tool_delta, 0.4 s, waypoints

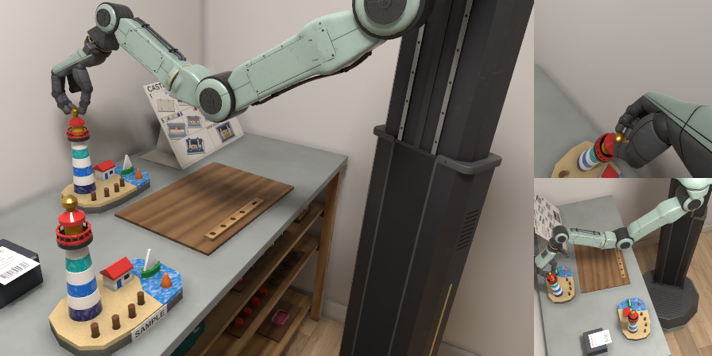R -482 360 1122, -1 100 -1, -97 0 24, 15, tips 18 39 148, 31 74 149, 7 73 148, -13 49 74. Base. Camera 634, 3 43 90, 100 -6 0

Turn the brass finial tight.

R501501500500499571485t504522493i498488497m500491497r500501496 B500500500
